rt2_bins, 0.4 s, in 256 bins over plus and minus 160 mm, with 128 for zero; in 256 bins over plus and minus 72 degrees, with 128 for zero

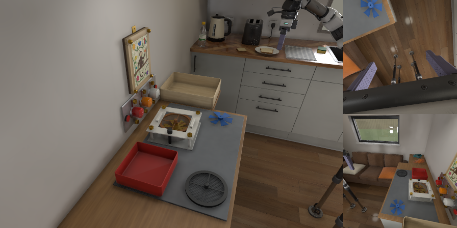R 665 -49 449, 0 0 -100, 0 -100 0, 110. Base. Camera 626 1192 798, 38 -73 -57, -89 -46 0

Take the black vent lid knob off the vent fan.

0 99 146 88 142 98 172 93 128 128 128
